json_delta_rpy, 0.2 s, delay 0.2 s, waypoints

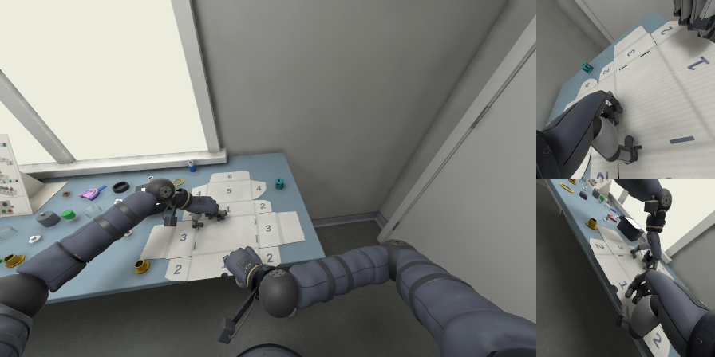R 348 57 15, 18 12 -98, 78 59 21, 6, tips 18 32 106, 18 62 108, 6 43 74, -10 40 66, -22 39 60. L 543 160 -2, 1 3 -100, -27 96 3, 30, tips 16 -16 107, 16 -77 106, 6 -44 75, -10 -40 66, -22 -39 60. Base. Camera 129 -9 551, 76 -8 -64, -10 -99 0

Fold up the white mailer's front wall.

{"right": {"position": {"x": 8.8, "y": 0.7, "z": -11.1}, "rotation": {"roll": 0.1, "pitch": 0.7, "yaw": 0.0}, "grip": 0.07, "thumb": {"thumb_x": 0.0, "thumb_y": -0.1, "thumb_z": 0.0}, "index": {"index_x": -0.5, "index_y": 0.1, "index_z": -0.1}, "middle": {"middle_x": 0.1, "middle_y": 0.7, "middle_z": 0.0}, "ring": {"ring_x": -0.1, "ring_y": 0.8, "ring_z": -0.5}, "little": {"little_x": 0.3, "little_y": 0.7, "little_z": -0.4}}, "left": {"position": {"x": -0.9, "y": 1.2, "z": -19.7}, "rotation": {"roll": -0.3, "pitch": 1.5, "yaw": 0.2}, "thumb": {"thumb_x": 0.0, "thumb_y": -0.7, "thumb_z": 0.1}, "index": {"index_x": -1.0, "index_y": -1.9, "index_z": 4.1}, "middle": {"middle_x": 0.0, "middle_y": 0.0, "middle_z": 0.1}, "ring": {"ring_x": 0.6, "ring_y": 0.4, "ring_z": 0.2}, "little": {"little_x": 0.2, "little_y": 0.0, "little_z": 0.1}}}
